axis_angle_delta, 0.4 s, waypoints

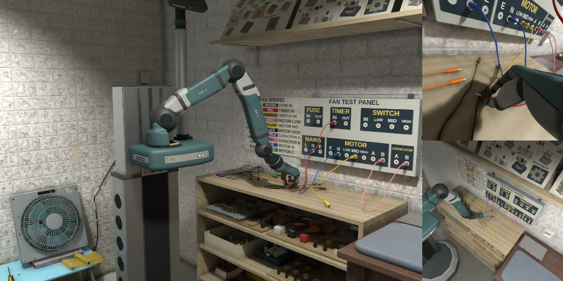R 256 536 16, -25 32 -92, 78 63 1, 0, tips 14 35 125, 16 55 126, 6 45 62. Base. Camera 1319 -800 457, -77 63 -14, 64 77 -1

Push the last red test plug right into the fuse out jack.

position: -0.4 0.5 -0.4; rotation: 0.65 0.45 -0.61 17.1; gripper: 0.0; thumb: 0.2 1.2 -0.3; index: 0.2 -1.1 -0.4; middle: 0.0 0.0 0.0
